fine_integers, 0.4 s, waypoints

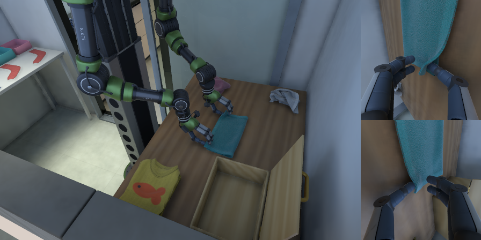R 395 -104 34, 74 0 -67, 67 0 74, 24, tips 0 -21 145, 12 20 146, -12 20 147. L 410 117 34, 74 0 -67, -67 0 -74, 25, tips 0 22 145, 12 -20 147, -12 -20 146. Base. Camera 659 -713 813, -39 61 -69, 87 48 -7
39484,-10407,3376,17263,17261,7669,2412,0,-2136,14513,1151,1993,14649,-1152,1978,14652,40999,11711,3372,-17244,17307,-7671,2487,0,2206,14536,1151,-2028,14684,-1151,-1955,14621,0,0,0

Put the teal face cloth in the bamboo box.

37403,-10361,4319,17258,17262,7682,2445,0,-2145,14509,1152,2006,14644,-1152,1989,14630,38842,11742,4286,-17246,17310,-7669,2493,0,2143,14539,1151,-2070,14685,-1152,-1968,14616,-8,1,0
